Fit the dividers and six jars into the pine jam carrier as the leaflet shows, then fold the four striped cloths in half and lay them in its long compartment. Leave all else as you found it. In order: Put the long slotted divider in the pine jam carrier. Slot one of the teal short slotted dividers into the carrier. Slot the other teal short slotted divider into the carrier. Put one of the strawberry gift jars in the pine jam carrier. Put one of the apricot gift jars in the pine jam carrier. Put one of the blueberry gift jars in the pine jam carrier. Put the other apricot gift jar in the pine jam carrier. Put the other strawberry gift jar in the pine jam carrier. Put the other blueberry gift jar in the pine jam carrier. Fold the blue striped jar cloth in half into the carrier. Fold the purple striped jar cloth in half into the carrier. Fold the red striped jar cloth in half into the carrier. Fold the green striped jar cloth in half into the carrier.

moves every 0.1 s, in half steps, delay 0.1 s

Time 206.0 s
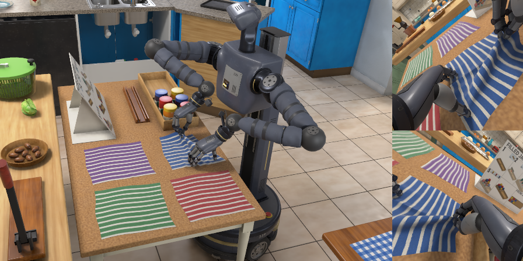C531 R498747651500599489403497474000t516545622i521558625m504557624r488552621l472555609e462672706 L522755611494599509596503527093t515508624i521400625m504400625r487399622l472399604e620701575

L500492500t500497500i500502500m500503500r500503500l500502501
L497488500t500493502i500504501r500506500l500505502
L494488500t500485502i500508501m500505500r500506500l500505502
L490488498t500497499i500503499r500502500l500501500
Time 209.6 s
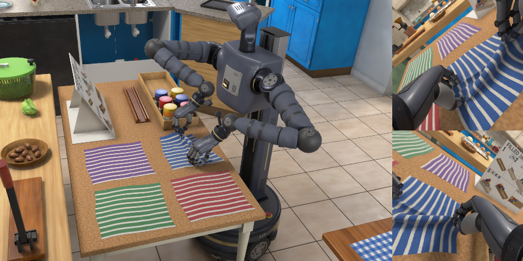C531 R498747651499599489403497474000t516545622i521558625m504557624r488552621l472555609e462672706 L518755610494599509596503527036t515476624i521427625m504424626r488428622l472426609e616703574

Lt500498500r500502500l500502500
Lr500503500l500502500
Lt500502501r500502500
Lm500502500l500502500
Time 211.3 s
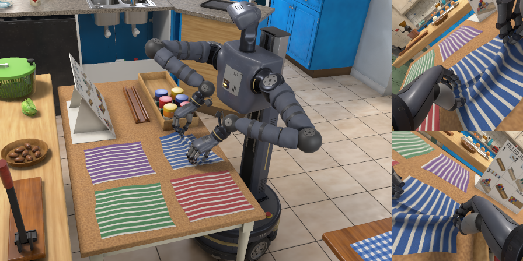C531 R498747651499599489403497474000t516545622i521558625m504557624r488552621l472555609e462672706 L516755610490599508596508527035t514479624i521429625m504429625r488429622l473427609e616703574

Lt501495499r500505500l500505500
L494504500t501489498i500503499m500502499r500505500l500505500
L493504498498500504500t501494499m500501499r500505500l500505500
Lt501486498i500506499m500503499
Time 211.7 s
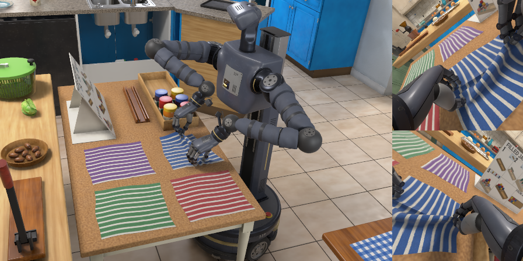C531 R499747651499599489403497474000t516545622i521558625m504557624r488552621l472555609e462672706 L516755610489599508596508527033t515479624i521431625m504431625r488433622l473431609e616703574

L496502498t500500501i500498501m500499501r500501500
L495502497500498503500t500491499i500503500m500502500
L495502497498498504500t500503501i500502501m500503501
L496504498498500504500t500495499i500503500m500501500r500502500l500502500
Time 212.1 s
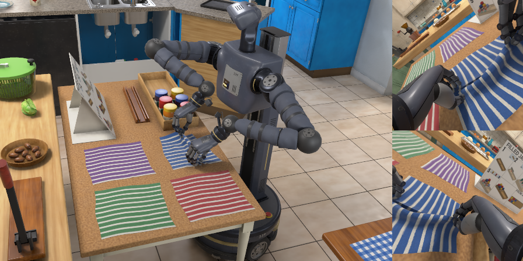C531 R498747651499599489403497474000t516545622i521558625m504557624r488552621l472555609e462672706 L515755610487599508596510527025t515473624i521433625m504432625r488436622l473434609e616704574

L496504498498500504500t501485496i500506498m500503499r500503500l500503500
L495504497t500497500i500502500m500501500r500503500l500503500
L493502498498500504500t501494498i500504499m500503499r500503500l500503500
L496500498498500504500t499507502i500500501m500502501r500501500l500501500
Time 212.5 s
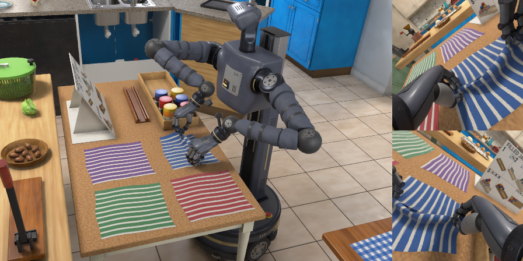C531 R498747651499599489403497474000t516545622i521558625m504557624r488552621l472555609e462672706 L514755609485599507595513527013t516465622i521439624m504435625r488438622l472436609e616704575

L497502500498500504500i500501501m500504501r500501500l500501500
Lm500504501
L499502498t500496499i500503499m500501499r500504500l500504500
Lt501487497i500508497m500503498r500504500l500504500
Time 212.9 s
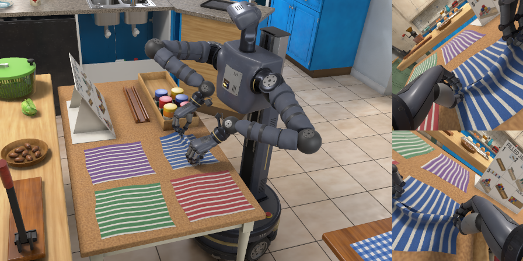C531 R498747651499599489403497474000t516545622i521558625m504557624r488552621l472555609e462672706 L513755609482598506595516527014t515468623i521440626m504439626r488440622l472438609e616704575

Lt500498501i501500500m500501500r500499500l500499500
Lt500500501i500500501m500501500r500503500l500502500
Lt500495498i500504499m500503499r500504500l500504500
Lt501492497i499508498m500505499r500505500l500506500
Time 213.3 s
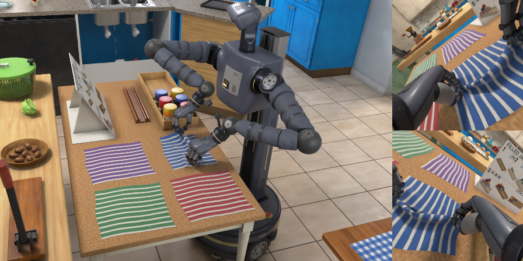C531 R498747651500599489403497474000t516545622i521558625m504557624r488552621l472555609e462672706 L513755609482598506595515527005t516462623i521443625m504441625r488442622l472440609e616704575

Lt501489496i499508497m500505499r500503500
Lm500504499
Lt501488496i500508497m500504499r500502500
Li500509497l500501500
L500498500t501487495m500504499
